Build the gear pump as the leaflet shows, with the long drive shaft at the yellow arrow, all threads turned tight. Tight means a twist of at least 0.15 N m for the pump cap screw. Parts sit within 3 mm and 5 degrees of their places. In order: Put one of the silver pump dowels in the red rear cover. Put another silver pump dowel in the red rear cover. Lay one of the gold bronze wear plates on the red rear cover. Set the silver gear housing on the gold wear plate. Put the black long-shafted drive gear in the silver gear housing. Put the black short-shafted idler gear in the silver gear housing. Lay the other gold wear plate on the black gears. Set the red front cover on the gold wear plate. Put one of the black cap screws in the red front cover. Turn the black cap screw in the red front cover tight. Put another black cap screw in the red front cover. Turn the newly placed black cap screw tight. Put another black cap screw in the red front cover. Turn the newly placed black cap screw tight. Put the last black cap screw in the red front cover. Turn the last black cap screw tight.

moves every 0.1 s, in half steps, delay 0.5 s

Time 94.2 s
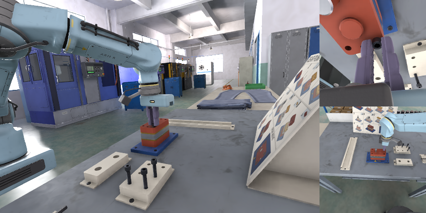C510 R496536377500600500567500426011e428469337

R503500498498600501500
R503500498500598500500
R502500496500598500500
R502500496500598500500
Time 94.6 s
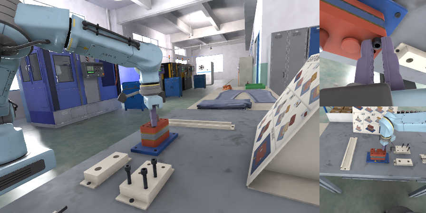C510 R497536377501600500489500401011e428468338

R502500495500600500500
R502500495500600500500
R500500496500600500500
R499500494500598500500
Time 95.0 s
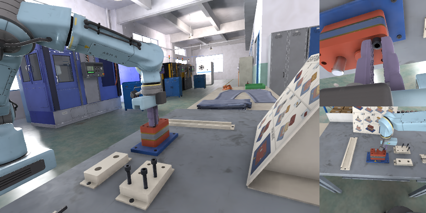C510 R498536377501600500430500428011e429466340

R499500494500598500500
R497500495500600500500
R497500495500600500500
R498500497500592500500
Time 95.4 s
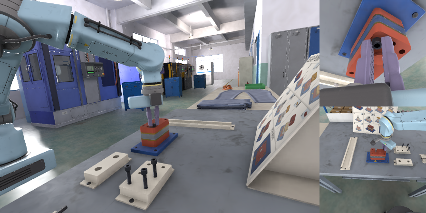C510 R498536376501600500400501495011e428465341

R496500498500576500500
R499500498500550500500
R499500498500524500500
hold
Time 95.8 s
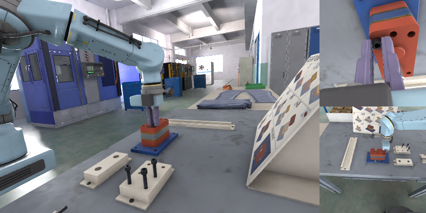C510 R498536375500600500430501571011e428462343

hold
R500500500500500500510
R500500500500500500506
hold
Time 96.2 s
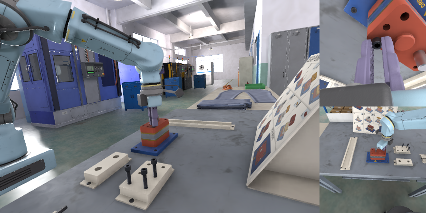C510 R497536375500600500463500593011e427461344

R500500500
R500500500500494500500
R503498498500472500500
R505496497500448500500
